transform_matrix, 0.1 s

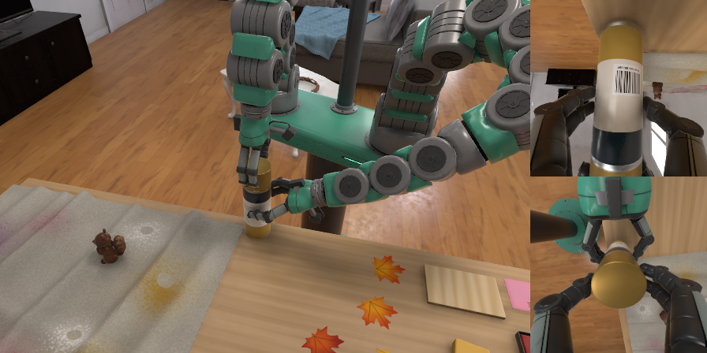R 480 21 954, 0 0 -100, 96 26 0, 56, tips 0 -38 145, 12 36 146, -12 35 146. L 479 27 860, 22 -85 -47, 97 25 0, 59, tips 0 38 145, 12 -38 146, -12 -37 146. Camera 987 387 1452, -64 -43 -63, -56 83 0
right matrix: -0.263 0.965 0.004 0.480 0.965 0.263 -0.003 0.021 -0.004 0.003 -1.000 0.954; gripper: 0.056; thumb: 0.000 -0.038 0.145; index: 0.012 0.036 0.146; middle: -0.012 0.035 0.146
left matrix: -0.118 0.967 0.224 0.479 0.455 0.253 -0.854 0.027 -0.883 0.001 -0.470 0.860; gripper: 0.059; thumb: 0.000 0.038 0.145; index: 0.012 -0.038 0.146; middle: -0.012 -0.037 0.146

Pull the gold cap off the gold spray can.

right matrix: -0.260 0.966 0.003 0.480 0.966 0.260 -0.003 0.021 -0.004 0.003 -1.000 0.960; gripper: 0.041; thumb: 0.000 -0.010 0.137; index: 0.012 0.013 0.141; middle: -0.012 0.013 0.141
left matrix: -0.119 0.967 0.227 0.479 0.455 0.256 -0.853 0.027 -0.883 0.002 -0.470 0.859; gripper: 0.044; thumb: 0.000 0.010 0.137; index: 0.012 -0.014 0.141; middle: -0.012 -0.013 0.141
